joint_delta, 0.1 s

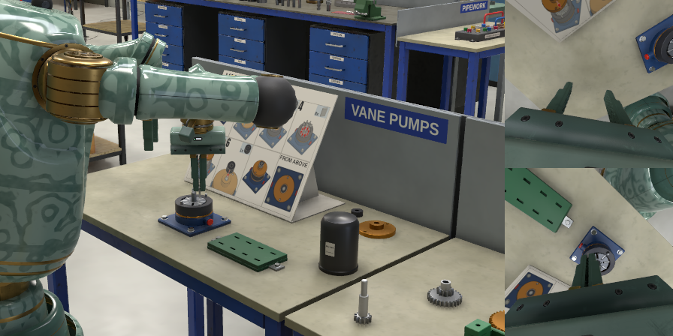R joints 98 19 -96 113 -132 103 1, 424 -32 101, 0 0 -100, -88 48 -1, 2. L joints 74 53 -63 128 122 -127 -99, 428 221 131, 0 0 -100, -55 -84 0, 60. Torso joints 194. Base. Camera -284 -1441 659, 48 82 -31, 86 -51 0

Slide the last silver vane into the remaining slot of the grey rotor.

R479464498476481501554498 L500499500500500500500500 B500500500
